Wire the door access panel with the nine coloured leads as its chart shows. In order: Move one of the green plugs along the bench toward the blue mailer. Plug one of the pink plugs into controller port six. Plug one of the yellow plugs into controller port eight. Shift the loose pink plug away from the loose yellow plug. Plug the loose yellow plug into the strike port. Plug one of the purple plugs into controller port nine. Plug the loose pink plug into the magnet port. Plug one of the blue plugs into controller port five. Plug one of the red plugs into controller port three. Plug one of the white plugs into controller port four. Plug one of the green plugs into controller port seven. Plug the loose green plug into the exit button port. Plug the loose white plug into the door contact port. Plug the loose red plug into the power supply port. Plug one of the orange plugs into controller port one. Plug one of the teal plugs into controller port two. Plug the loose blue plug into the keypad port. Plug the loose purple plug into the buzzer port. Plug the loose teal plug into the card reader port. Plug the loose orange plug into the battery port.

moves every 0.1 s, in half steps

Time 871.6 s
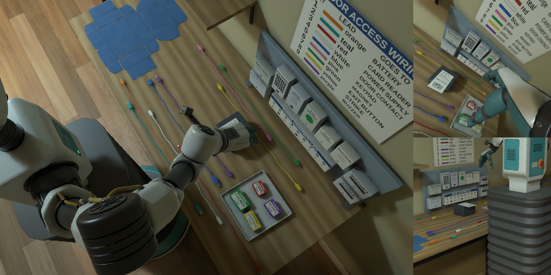C569 R508715325500600500584500554096t515488623i521606624m504606625r487607622l472604602e461615255

R496498501
Rm500498500
Ri498500500m500481499r500489501l500498501
R499496503i496500500m500456485r500458494l502476507
Ri495500500m502444462r502436467l506446496
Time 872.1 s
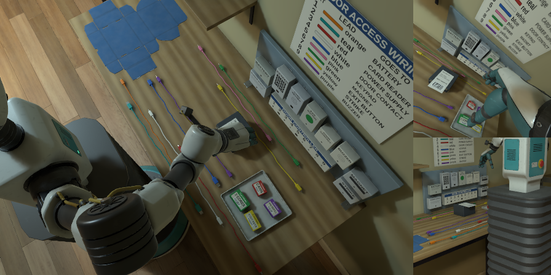C569 R508715325500600500584500554093t515488623i519606624m504585623r487592623l472598605e461615254

Rm502457456r503448447l507438468
Ri498500500m502481468r502476454l504461454
Rm501495486r501496475l502487462
Rm500499494r500500493l500501483
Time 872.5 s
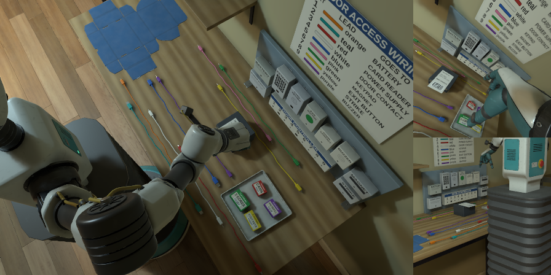C569 R509715325500600500584500554071t515488623i516605624m506544579r490540570l478539566e461615255

Rt500501500i499499500m500500495r500500497l501500495
R496500501t500511501i499489501l501500498
R496504501t500512501r500500499
R496504501t500515501i500485501l500500499
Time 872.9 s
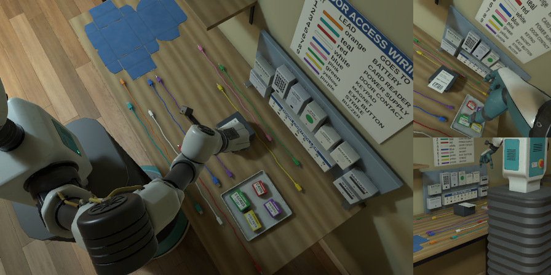C569 R508716325500600500584500554058t515496624i515596625m506544574r490540567l479539560e462615254

R499502503t500513500i500487500
Rt500513500i500487500
Rt500513500i500488500
Rt500512500i500488500
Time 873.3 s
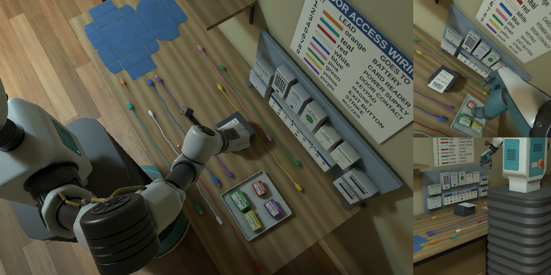C569 R509716325500600500584500554035t515512624i515581625m506544574r490540566l479539560e462616255

Rt500510500i500488500
Rt500509500i500488500
R494494502t500509500i500495500
Rt500508500i500495500
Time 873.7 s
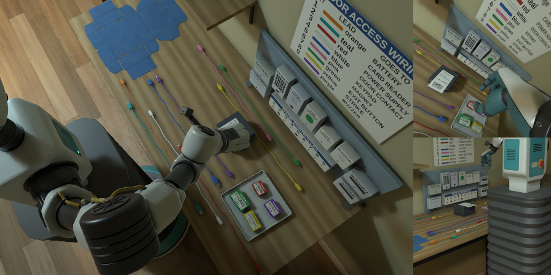C569 R508716325500600500584500554017t515524624i515567625m506543574r490540566l479539560e462615255

Rt501509498i502488497m500500499r500501499l500500499
R497496503t500503500i500497500m500500501l501500500
Rt501514496i502486496m500500499r500500498l500500499
Rt499498501i499505501m500500501r500500501l501500500
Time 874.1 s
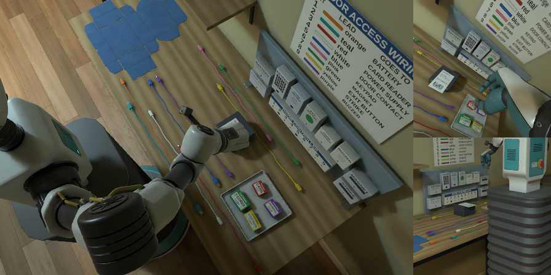C569 R508716325500600500584500554005t516532624i516560624m506543574r490541565l479539559e462615255

Ri499504501r500500501 B500501501
Rt499493502r500500501l500500501 B501506508
B503517521
B505531536
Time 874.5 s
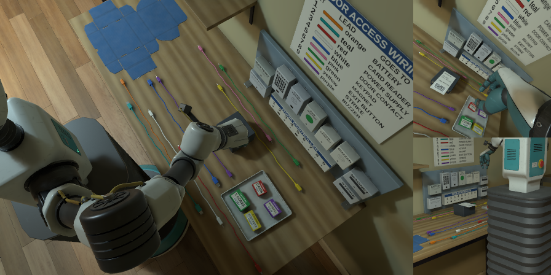C569 R507716329500600501583500556009t515529624i515564625m506544575r490540566l479539560e462615260

B506542550
B507551561
B508558569
B508562573
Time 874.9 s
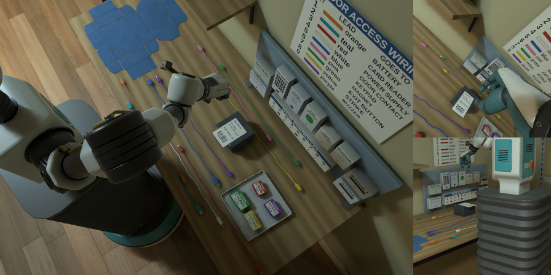C569 R492715371500600500572500569009t515529624i515564625m506544575r490540566l478539560e459614294

B507562575
B507560573
B506554566
B506546555
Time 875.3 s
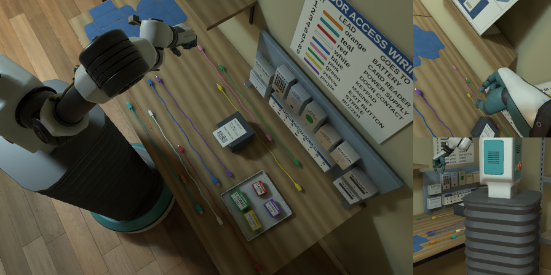C569 R465716415500600500556500583009t515529624i515564625m506544575r490540566l478539560e450615331

B505536543
B504525530
B501511514
hold
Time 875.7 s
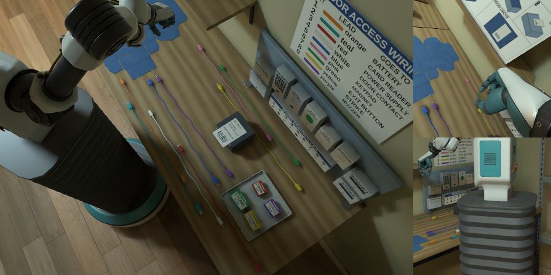C569 R449715433500600499548500588009t515529624i515564625m506544575r490540566l478539560e444615347

hold
hold
hold
hold
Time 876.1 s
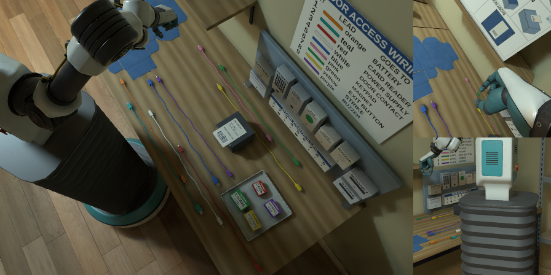C569 R452716431500600500548500588009t515529624i515564625m506544575r490540566l478539560e444615347

hold
hold
hold
hold
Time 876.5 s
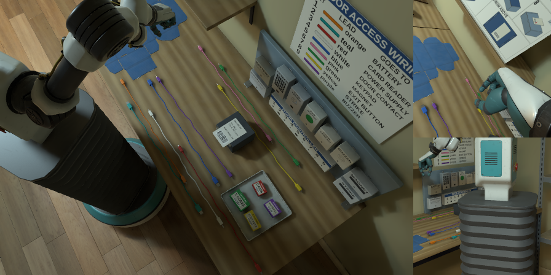C569 R450716432500600500548500588009t515529624i515564625m506544575r490540566l478539560e443615348

R497500499
R496512500e503516497
R494528502e503534497
R496548501e506552498
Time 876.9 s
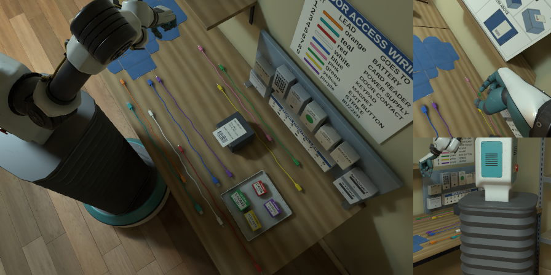C569 R451719431500600500548500588009t515529624i515564625m506544575r490540566l478539560e444618348

R497552503e508556499
R498550501e508554499
R498538501e504546494
R496522500e498534490
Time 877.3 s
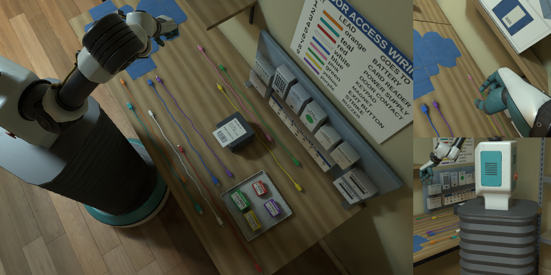C569 R451730431500600500548500588009t515529624i515564625m506544575r490540566l478539560e445628348

Re496518491
hold
hold
hold
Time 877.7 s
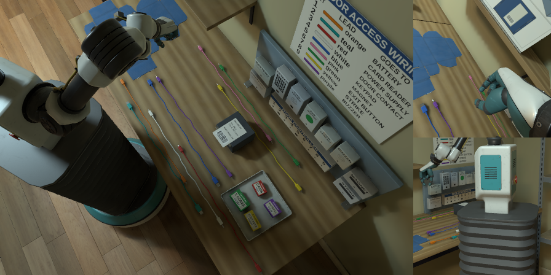C569 R450730431500600500548500588009t515529624i515564625m506544575r490540566l478539560e443630347

hold
hold
R498498501
R500498500
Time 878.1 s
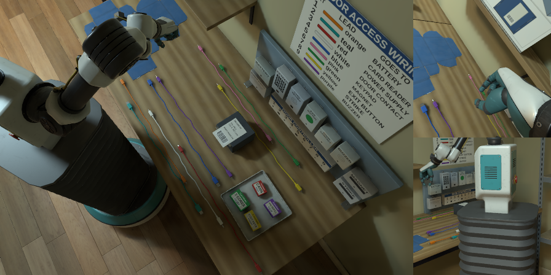C569 R451731431500600500548500588009t515529624i515564625m506544575r490540566l478539560e444630347

R499500498
R501500497503500501500
R503502497503502503500
R507504495506502504500
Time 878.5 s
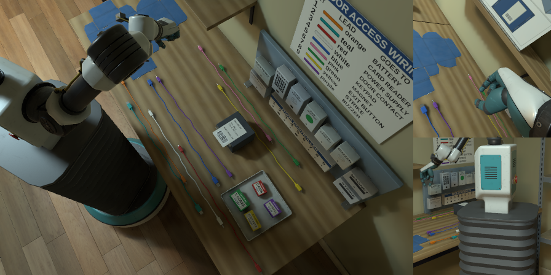C569 R452731431498600502549499587009t515529624i515564625m506544575r490540566l478539560e446632345

R508506493506502504500
R507506491507502506500
R509506490507502506500
R509508490507504506500
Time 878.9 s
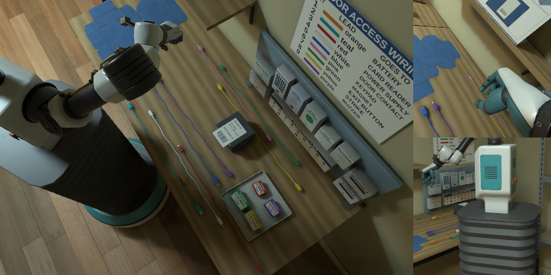C569 R454733429494600507550497587009t515529624i515564625m506544575r490540566l478539560e452639339

R511512489507504506500
R511514489509504507500
R512516487509504507500
R513518484509506507500
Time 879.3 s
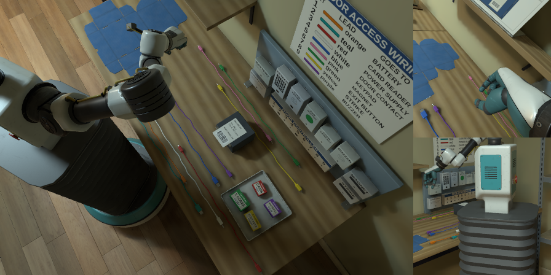C569 R457736427490599513553495585009t515529624i515564625m506544575r490540566l478539560e459649330

R513522484510506509500
R511524483512508508500
R509526484512508508500
R507526484510508509500
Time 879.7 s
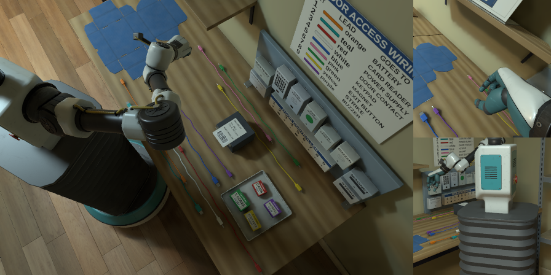C569 R459741424484596521558492581009t515529624i515564625m506544575r490540566l478539560e465666320

R506528483510510509500
R506532483510510509500
R504534481510510509500
R504534481510512509500
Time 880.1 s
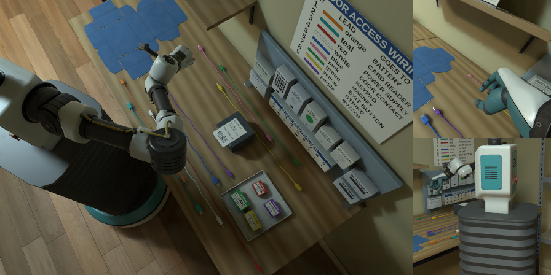C569 R461748420480593529564490576009t515529624i515564625m506544575r490540566l478539560e465685310

R500534483508512510500
R496534484508512510500
R494536485508512510500
R492536486508512510500e463592471
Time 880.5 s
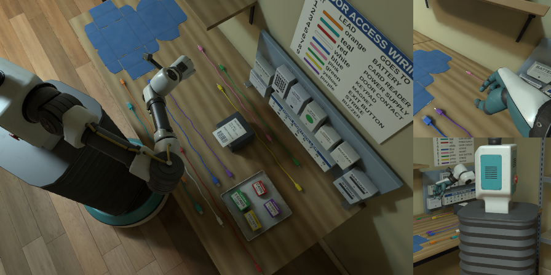C569 R460755416476590537571491570009t515529624i515564625m506544575r490540566l478539560e460708301

R491536488505512509500e463574476
R489536487505512509500e460572479
R487536490504512509500e452582482
R486530491504512509500e452572486
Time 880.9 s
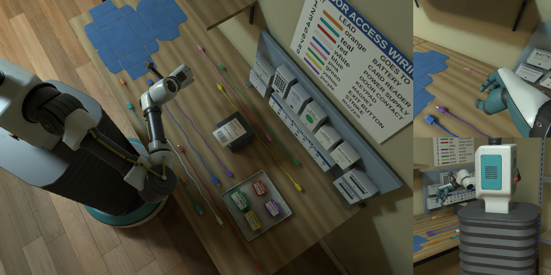C569 R458762413473587542577493563009t515529624i515564625m506544575r490540566l478539560e451723297

R484530493504510509500
R484528493503510507500
R484528493503510507500
R485524495503508507500
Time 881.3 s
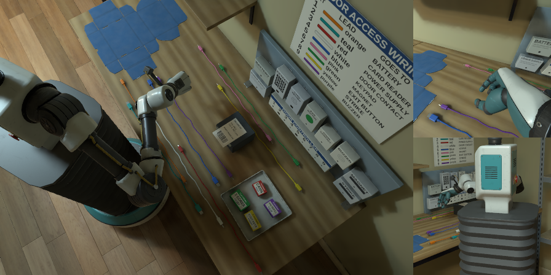C569 R456768411471584546582496558009t515529624i515564625m506544575r490540566l478539560e441737295

R486520497502506506500
R487516499500506506500
R487514499500506506500
R489512500
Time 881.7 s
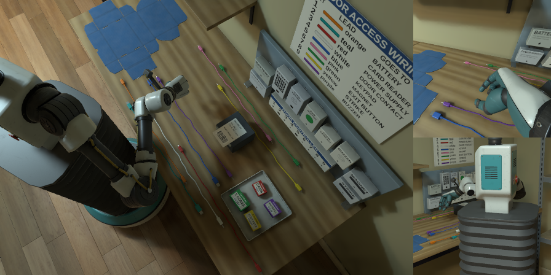C569 R453772410470582548584499554009t515529624i515564625m506544575r490540566l478539560e434744295

R491510499501504502500
R494506500501504502500
R494502502
hold
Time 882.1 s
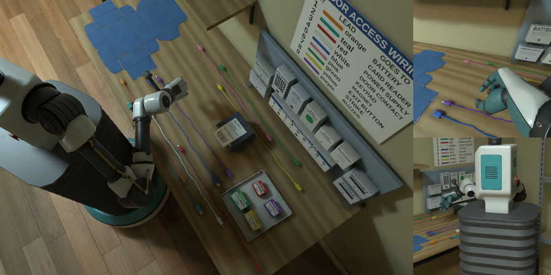C569 R452773410470582549585500553009t515529624i515564625m506544575r490540566l478539560e430747295

hold
hold
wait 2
R498500507
hold
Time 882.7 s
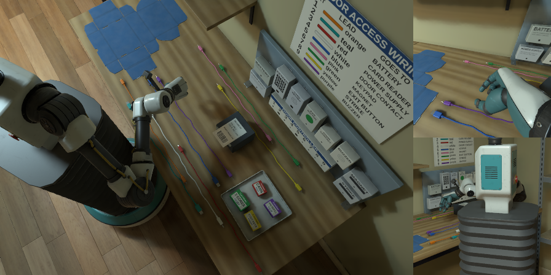C569 R452773410470582549585500553009t515529624i515564625m506544575r490540566l478539560e429748295

hold
R499498503
hold
hold
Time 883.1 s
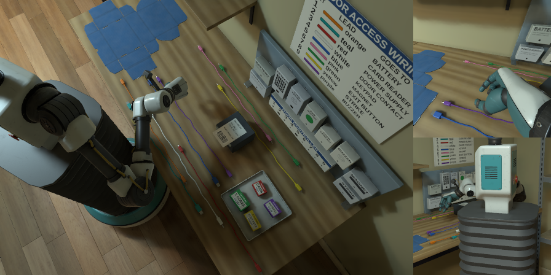C569 R452773410470582549585500553009t515529624i515564625m506544575r490540566l478539560e429748296

R511502513
R528504523
R549508537
R566512548
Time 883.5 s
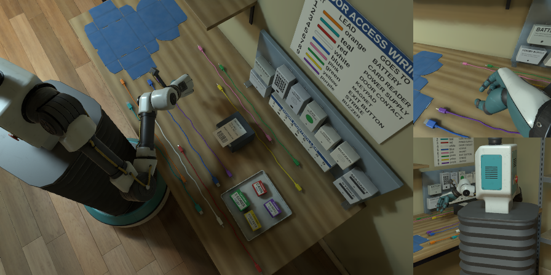C569 R459775415470582549585500553009t515529624i515564625m506544575r490540566l478539560e430751301

R583516560
R594518567
R598520571500500500500
R600520571
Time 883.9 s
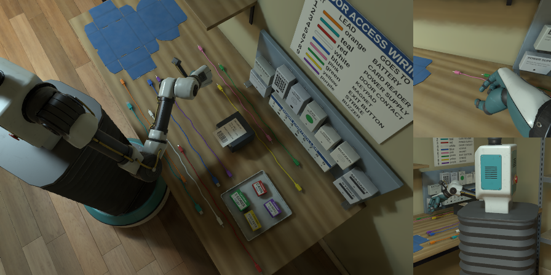C569 R479779428469582549585501553009t515529624i515564625m506544575r490540566l478539560e433758320

R602520570499500498500
R599520567499500498500
R588522561
R573524551
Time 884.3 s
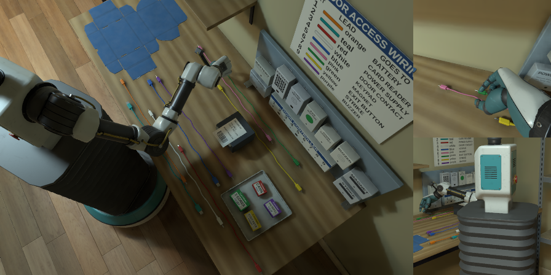C569 R498784442468582548584501554009t515529624i515564625m506544575r490540566l478539560e437758344

R552528536
R535528523
R516524509
R505518502
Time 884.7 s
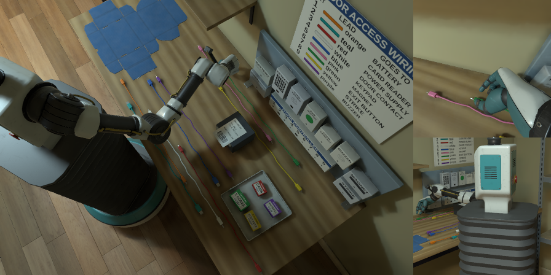C569 R504790446469582548584501554009t515529624i515564625m506544575r490540566l478539560e439755354

hold
R497502499
hold
hold
hold
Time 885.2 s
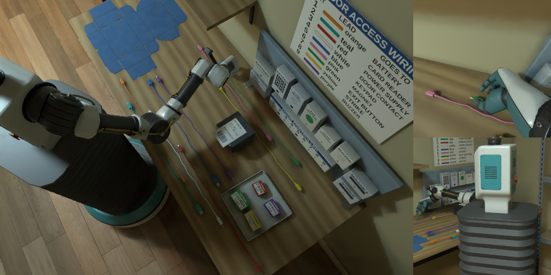C569 R504791446469582548585500553009t515529624i515564625m506544575r490540566l478539560e439755355

hold
R496494495
hold
R499494496
R497494499
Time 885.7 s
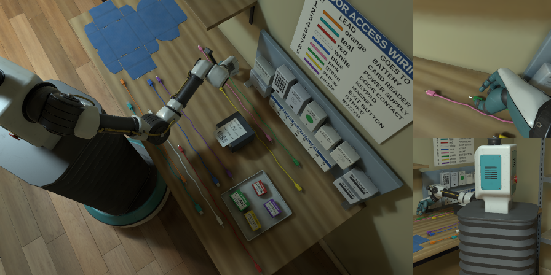C569 R504791446469582548585500553009t515529624i515564625m506544575r490540566l478539560e439755354

hold
hold
R497504499500498500500
R497512499
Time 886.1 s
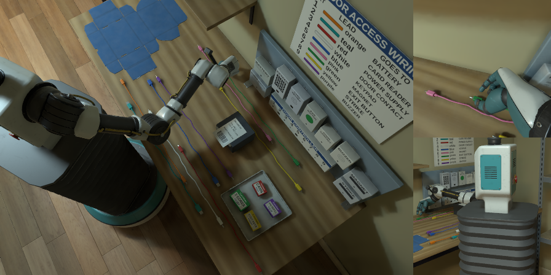C569 R504791445469582548584500554009t515529624i515564625m506544575r490540566l478539560e439755354

R498520501500498500500
R498520501
R498518501
R497512499
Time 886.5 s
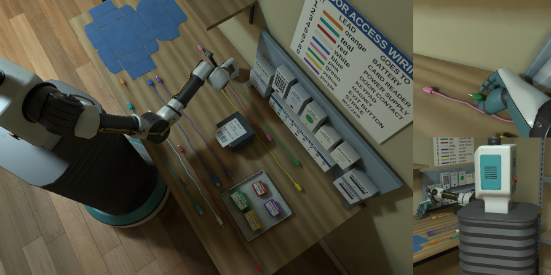C569 R505796446468582548584501554009t515529624i515564625m506544575r490540566l478539560e438755356

hold
hold
hold
R497498499
R497502499
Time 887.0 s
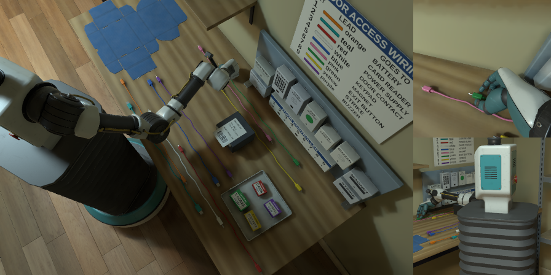C569 R505797446469582548584500554009t515529624i515564625m506544575r490540566l478539560e438755356

R497504499
R496502500
R496502500
R497504499
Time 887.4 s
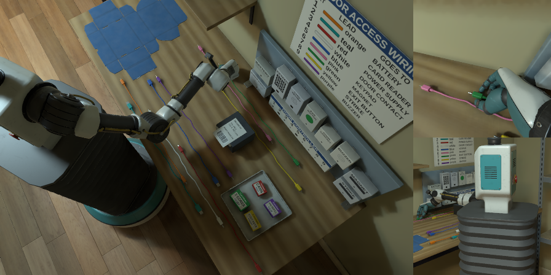C569 R504798446469582548584500554009t515529624i515564625m506544575r490540566l478539560e438756356

hold
R496496500
hold
hold
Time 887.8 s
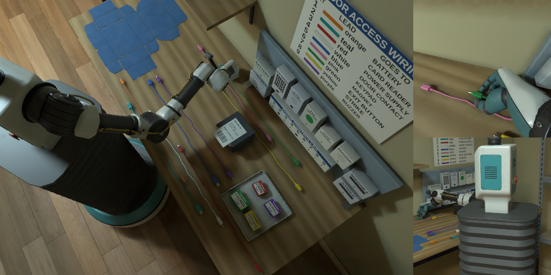C569 R504798446469582548584500554009t515529624i515564625m506544575r490540566l478539560e438756356

R498496501
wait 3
R497498499t499506500i500496500
hold
Rt500506500i501495500
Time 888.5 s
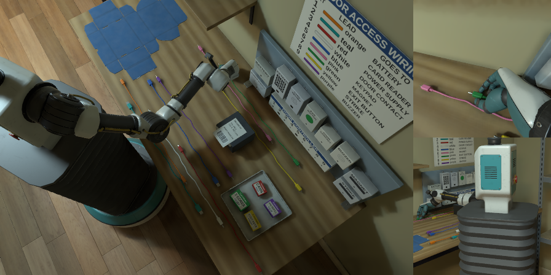C569 R504798446468582548584500554005t516532625i515561625m506544575r490540566l478539560e438756356

Rt499506500i500495500
Rt499506500i500495500
Rt500507498i501495498m500500499r500500499l501500499
Rt500513495i502489495m500500497r500500497l501500497
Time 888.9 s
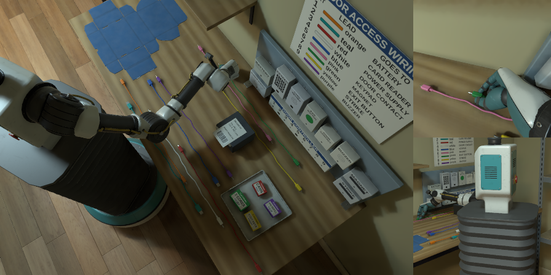C569 R504798446469582548584500554002t516534626i516559626m506544575r490540566l479539560e438755356

Rt501518493i503484493
Rm500500497r500500497l501500497
Ri503484494m500500497r500500497l501500497
Rm500500497r500500497
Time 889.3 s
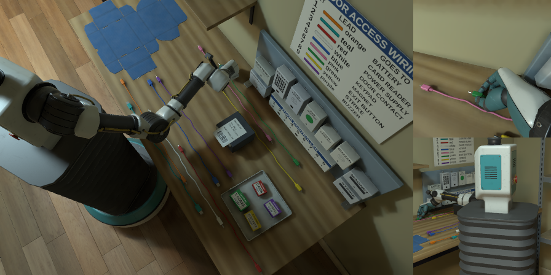C569 R504798446468582548584500554000t516536625i516558625m506544571r490540562l479539556e438756356

Rt500515495i502486495m500500497r500500497l500500498
Rt499509497i500491497m500500497r500500497l500500498
Ri500492497m500500497l500500498
R498488501t499508498i501492498m500500497r500501497l500501498
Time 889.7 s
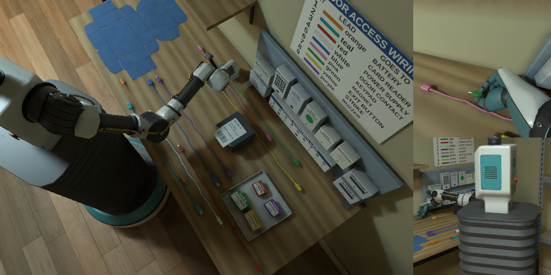C569 R504798446468582548584500554001t516536625i516559625m506544567r490540559l479539553e438756356

R496472501m500500497
R494452507m500500497l500501499
R487438516t501508497m500501498r499502499l500501499
R470442539
